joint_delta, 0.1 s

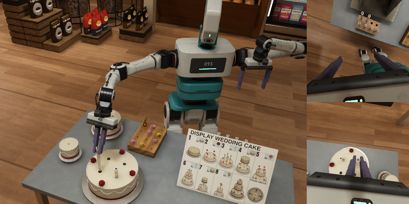R joints 93 62 -80 55 75 -77 20, 602 -610 1048, 38 -19 -90, -46 -89 0, 15. L joints 127 54 -87 122 128 -105 74, 300 208 1167, 0 0 -100, 0 -100 0, 128. Torso joints 389. Base. Camera 1524 -502 1979, -80 12 -59, 11 99 4

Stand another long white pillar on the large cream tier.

R496505502502505503499494 B500500500
